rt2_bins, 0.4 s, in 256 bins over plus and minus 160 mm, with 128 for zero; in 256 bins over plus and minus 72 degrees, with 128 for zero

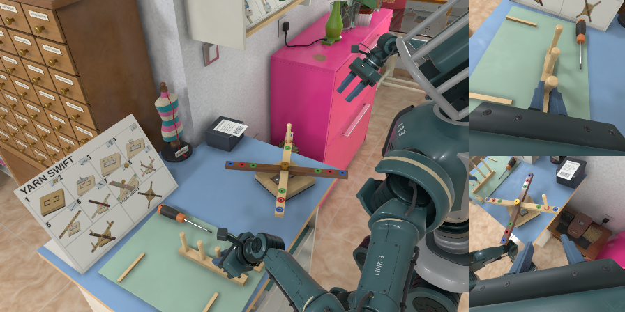R 401 -247 238, 38 52 -77, 81 -59 0, 55. L 393 445 65, 70 11 -70, 15 -99 0, 12. Base. Camera -50 834 909, 52 -57 -64, -77 -64 -6

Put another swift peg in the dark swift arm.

0 128 128 128 128 128 128 128 147 96 152 128 128 124 255 128 128 128
